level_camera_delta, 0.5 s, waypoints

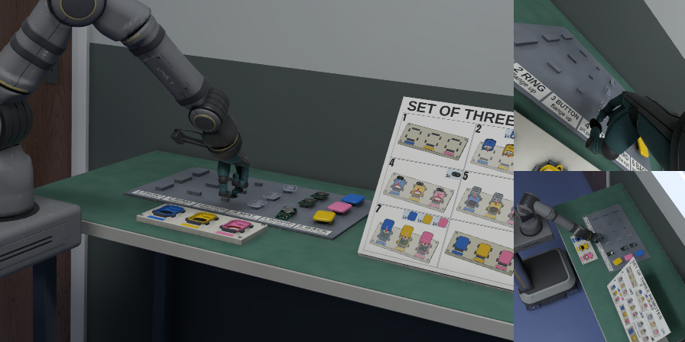R -19 470 1600, 0 100 0, 56 0 83, 5, tips 14 25 90, 16 50 92, 6 37 55. Base. Camera 503, 1 25 97, 100 -6 0

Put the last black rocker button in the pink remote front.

R510506390500488501495t500503498i500497498m500500500 B500500500
